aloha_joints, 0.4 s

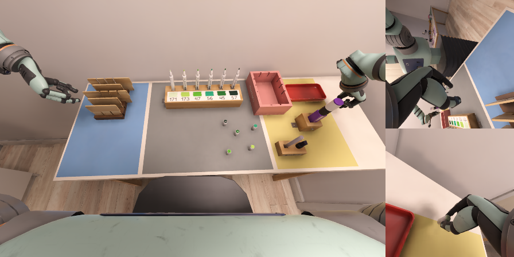R joints 88 74 -122 68 -118 82 -74, 467 -597 55, 1 0 -100, -38 -93 0, 2, tips 13 29 104, 13 51 105, 5 37 58. L joints 109 92 -122 93 -54 101 -17, 401 350 205, 25 -49 -83, 89 46 -1, 15, tips 13 -20 104, 12 -59 105, 6 -36 62. Torso joints 247. Base. Head 0 57. Camera 123 0 551, 43 0 -90, 0 -100 0
[1.895, 1.605, -2.132, 1.618, -0.946, 1.763, -0.302, 0.18, 0.013, -0.020, 0.104, 0.012, -0.059, 0.105, 0.006, -0.036, 0.062, 1.528, 1.286, -2.126, 1.193, -2.055, 1.425, -1.286, 0.03, 0.013, 0.029, 0.104, 0.013, 0.051, 0.105, 0.005, 0.037, 0.058, 0.247, 0.000, 0.000, 0.000, 0.000, 0.999]

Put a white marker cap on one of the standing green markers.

[1.894, 1.603, -2.132, 1.616, -0.945, 1.763, -0.303, 0.18, 0.013, -0.021, 0.104, 0.012, -0.059, 0.105, 0.005, -0.036, 0.062, 1.665, 1.341, -2.125, 1.283, -2.062, 1.586, -1.189, 0.00, 0.014, 0.039, 0.101, 0.015, 0.041, 0.102, 0.005, 0.037, 0.055, 0.247, 0.000, 0.000, 0.000, 0.000, 0.998]
